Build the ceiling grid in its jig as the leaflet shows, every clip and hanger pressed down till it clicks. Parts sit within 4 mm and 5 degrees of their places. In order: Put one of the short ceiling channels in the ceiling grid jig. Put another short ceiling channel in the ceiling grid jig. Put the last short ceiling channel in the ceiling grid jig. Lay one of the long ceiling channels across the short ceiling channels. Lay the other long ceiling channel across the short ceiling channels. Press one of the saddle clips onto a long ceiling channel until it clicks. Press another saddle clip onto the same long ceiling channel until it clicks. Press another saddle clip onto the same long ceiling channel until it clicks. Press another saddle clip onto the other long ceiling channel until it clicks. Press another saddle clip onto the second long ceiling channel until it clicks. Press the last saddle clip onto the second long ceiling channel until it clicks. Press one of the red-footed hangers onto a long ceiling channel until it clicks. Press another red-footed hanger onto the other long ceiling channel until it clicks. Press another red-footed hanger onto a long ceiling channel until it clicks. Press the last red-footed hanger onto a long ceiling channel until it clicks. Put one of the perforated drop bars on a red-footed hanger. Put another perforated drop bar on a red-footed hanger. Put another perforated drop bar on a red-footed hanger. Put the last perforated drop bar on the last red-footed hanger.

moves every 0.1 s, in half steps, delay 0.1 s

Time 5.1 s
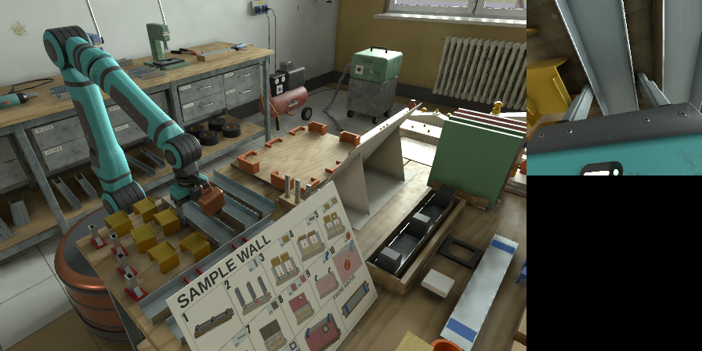C532 R442666451500600500572501570073

R500498502500500500460
R500498500500500500490
R498496500500500500490
R498480500500500500490
R500460504
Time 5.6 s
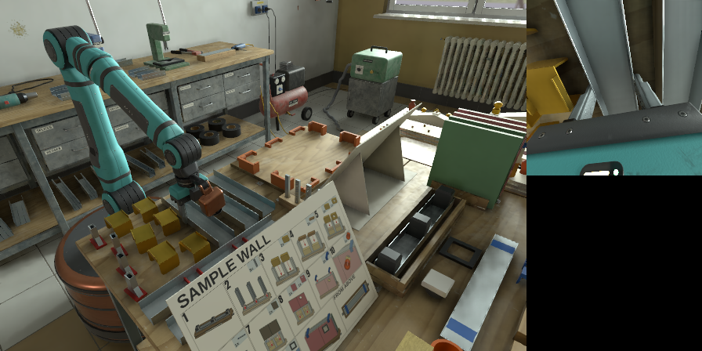C532 R442666451500600500572500570059

R510430517
R522408534
R544402561
R563412585
R578432607
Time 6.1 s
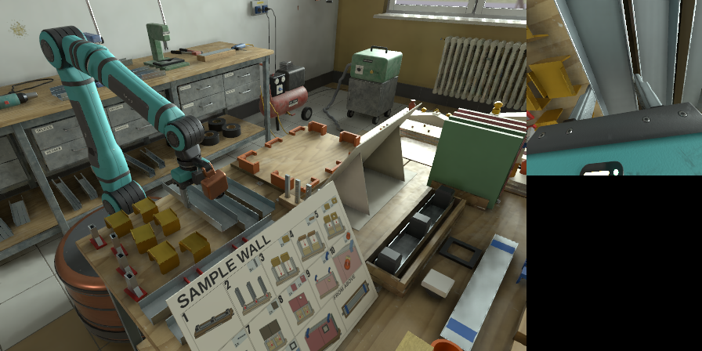C532 R447651458500600499572501570059

R587450618
R590468626502498500500
R592480628
R594490627
R596494627
